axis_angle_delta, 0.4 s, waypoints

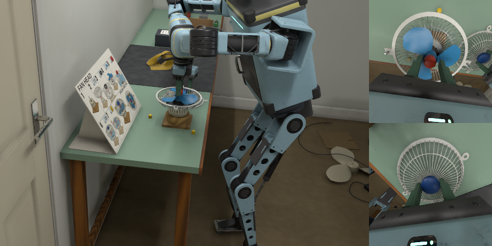R 316 -163 54, 0 -1 -100, 85 -53 0, 45. L 379 47 150, 0 0 -100, -34 -94 0, 42. Base. Camera 733 1821 991, -19 -86 -48, -98 18 6

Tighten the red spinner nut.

right position: 0.0 0.0 0.0; gripper: 3.5
left position: 0.0 0.0 0.0; rotation: 0.00 0.00 1.00 51.6
base: 0.0 0.0 0.0
